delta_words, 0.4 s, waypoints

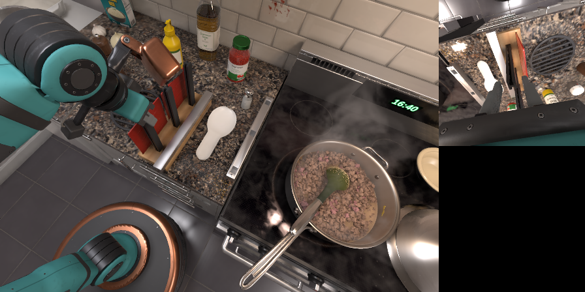R -158 397 259, 13 95 26, -89 0 45, 38. Camera 1512, 5 90 43, 100 -5 0

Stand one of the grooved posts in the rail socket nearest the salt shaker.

R down 29 near 1
